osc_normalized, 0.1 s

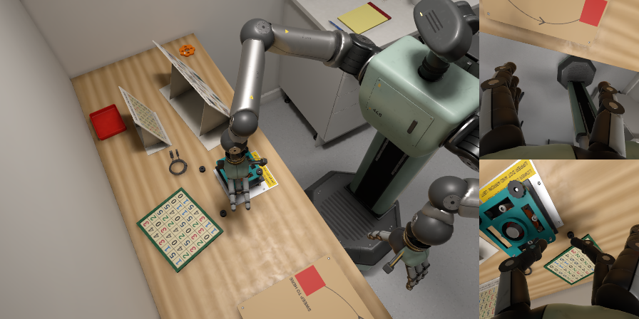R 592 -201 159, 3 4 -100, 52 85 5, 38, tips 0 -29 145, 23 103 128, 0 27 146, -23 103 128. L 439 282 277, 0 0 -100, 0 -100 0, 126, tips 0 76 145, 23 -74 147, 0 -74 147, -23 -74 147. Base. Camera 888 263 1222, -29 -43 -86, -80 61 -4

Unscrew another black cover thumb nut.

[-0.134, -0.011, -0.005, -0.002, -0.005, -0.271, 0.41, 0.000, 0.000, 0.000, 0.000, 0.000, 0.000, 0.000, 0.000, 0.000, 0.000, 0.000, 0.000, 0.000, 0.000, 0.000, 0.000, 0.000, 0.000, -1.00, 0.000, 0.000, 0.000, 0.000, 0.000, 0.000, 0.000, 0.000, 0.000, 0.000, 0.000, 0.000, 0.000, 0.000, 0.000]
